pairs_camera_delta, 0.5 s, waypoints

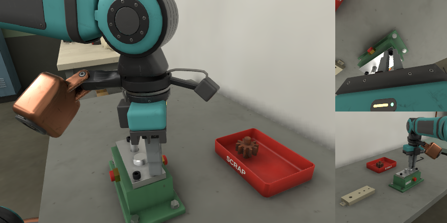R -20 86 376, 6 91 42, 0 42 -91, 12. Camera 323, -7 -91 -42

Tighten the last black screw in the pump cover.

position x=+0 y=+0 z=+0 rotation rx=-0.3 ry=+0.3 rz=-0.2 grip=+10
